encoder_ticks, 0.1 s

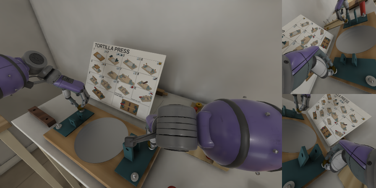R joints 107 23 -89 125 43 -87 82, 427 48 72, 0 0 -100, 95 33 0, 10, tips 15 34 124, 24 60 125, 6 58 124, -10 40 66. L joints 102 69 -75 70 119 -72 -70, 527 395 73, 1 0 -100, -43 90 0, 10, tips 15 -34 124, 24 -59 125, 7 -60 125, -10 -40 66. Torso joints 410. Base. Camera 176 21 446, 78 20 -59, 25 -97 0
3268,2311,1034,3467,2543,1053,2984,10,15,34,124,24,60,125,6,58,124,-10,40,66,3204,2829,1195,2849,3401,1227,1251,10,15,-34,124,24,-59,125,7,-60,125,-10,-40,66,410,0,0,2048

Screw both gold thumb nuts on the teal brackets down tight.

3270,2248,1033,3449,2545,910,3158,12,15,34,124,24,60,125,7,62,127,-10,40,66,3226,2763,1201,2743,3411,1091,1089,11,15,-34,124,24,-60,125,7,-60,125,-10,-40,65,409,0,0,2048
